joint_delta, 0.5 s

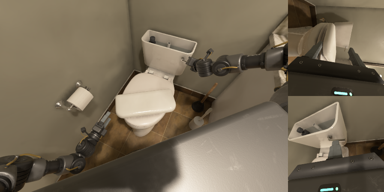R joints 76 67 -117 101 2 -51 -50, 595 -527 253, 78 -31 -55, -51 -82 -26, 0. L joints 37 26 -124 73 63 -1 -40, 472 85 91, 71 -70 -11, -4 -20 98, 85. Torso joints 548. Camera 115 -23 815, 50 -18 -85, -34 -94 0

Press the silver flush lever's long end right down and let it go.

R473435504379520494515501 L500501500501500500499500
